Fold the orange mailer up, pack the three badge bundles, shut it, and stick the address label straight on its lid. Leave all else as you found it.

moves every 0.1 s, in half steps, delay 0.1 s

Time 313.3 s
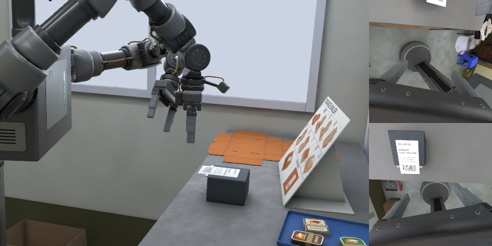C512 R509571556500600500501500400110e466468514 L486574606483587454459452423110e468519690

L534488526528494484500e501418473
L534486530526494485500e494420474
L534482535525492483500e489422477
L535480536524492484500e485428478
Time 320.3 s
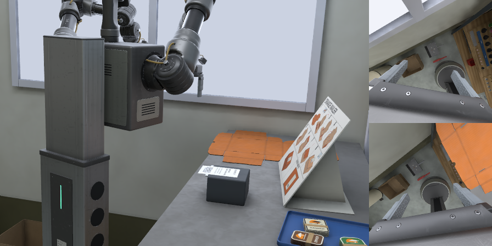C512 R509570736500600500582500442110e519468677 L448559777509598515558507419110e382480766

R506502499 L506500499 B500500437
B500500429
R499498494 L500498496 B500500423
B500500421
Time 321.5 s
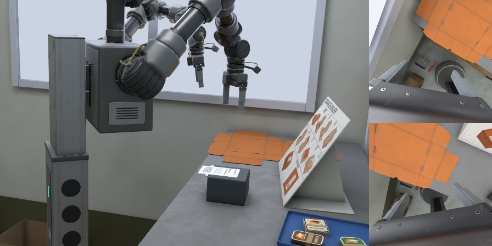C512 R552571677500600500537500407110e527468623 L523559745515599508505507400110e461479772

L497500504
R497498504 L497500504
hold
hold
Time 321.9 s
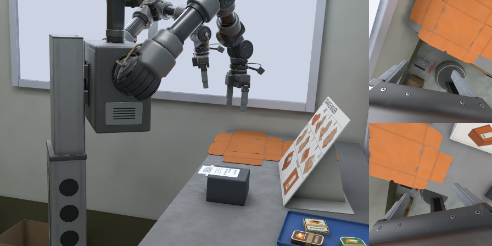C512 R553571672500600500533500406110e526468619 L527559742515599507501507400110e466480771

hold
hold
hold
hold
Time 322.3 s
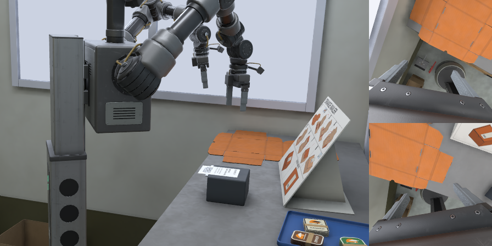C512 R553570673500600500533500406110e526468620 L527559742515599507501507400110e466480771

R507508510499532498500 L537524507500500500482
R513516518499564498497e533534509 L572546512500500500463
R520524524499582498500e543548511 L596564516500502500500
R522524523499584498495e541550512 L600562514499502498460
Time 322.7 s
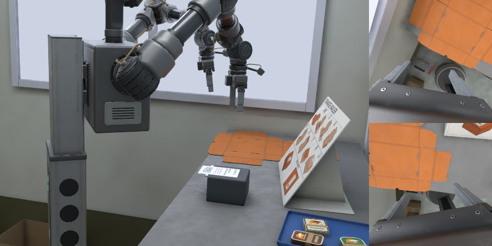C512 R555573676501600499499499400107e531473621 L538567744515599507501507400083e475484769

R517522523498584496500e535550519 L595562514499502498472
R513518523498584496500e534554521 L591558514501502497468
R513518523498582496500 L591558514
R517520521497582499497 L594560515501500497477
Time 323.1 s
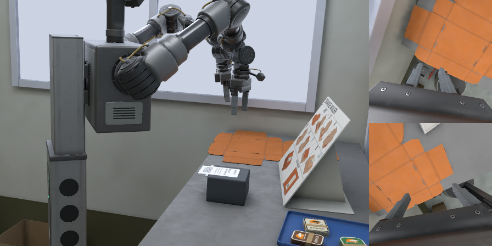C512 R558577681502600497443499418105e538484625 L557579747516599507500507400037e490494762

R519522522497582499500 L598560515
R516522524497582499500 L596560516501502497477
R514520524498582496500 L594560515
R513520523496582497496 L586556514500502496500
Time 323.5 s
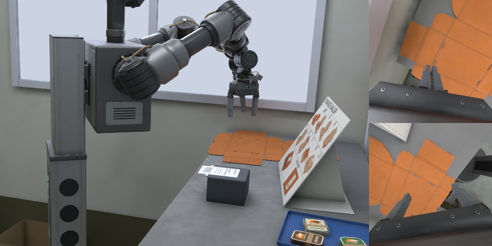C512 R562581685500600495407498463102e539492631 L576591751516598507499507400000e504506751

R515520522497582499500 L559536507
R516520524497582499500
R514520524497582499500 L504500500
R511520523497582499497
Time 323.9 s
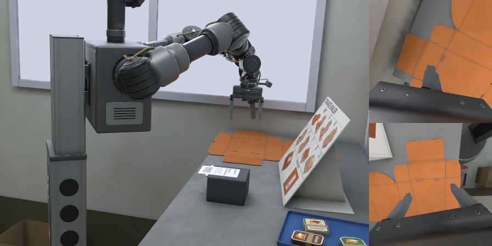C512 R565586690497600493402498520098e539502639 L583596751518598506499507400000e510513746

R513520523497582499500e487542537
R516522524498582501500e482538537
R516522524498582501500e481534534
R514520524498582501497e483538530
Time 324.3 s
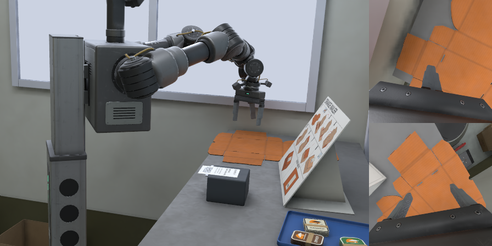C512 R567589694493600495424498565095e537509645 L583596751518598506499507400000e510513746

R513518523498584501500e487532524
R513520523499584503500e494522512
R511522519499584503500e502520504
R509522518499584503496e505524502
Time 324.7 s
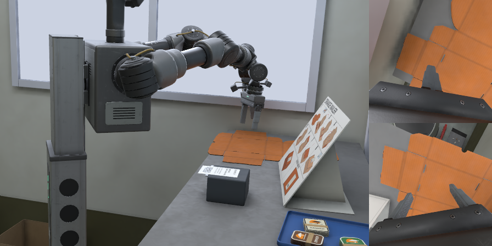C512 R570594699489599498473499596092e534515649 L583596752518598506499507400000e510513746

R506520517501582502500e508524498
R502520514501582502500e510520493
R503520512501582502500e515518489
R500520509501582502497e520514482
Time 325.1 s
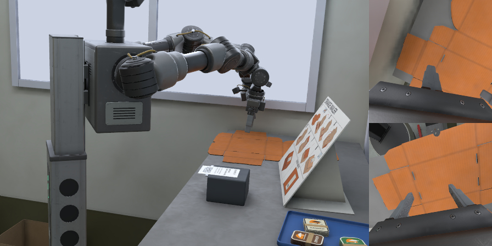C512 R571598702488599505531499595088e535520649 L583596751518598506499507400000e510513746

R498520505502584504500e530510470
R495520504502584504500e538502460
R494518501503582501500e540508454
R491520500503582501497e536516459
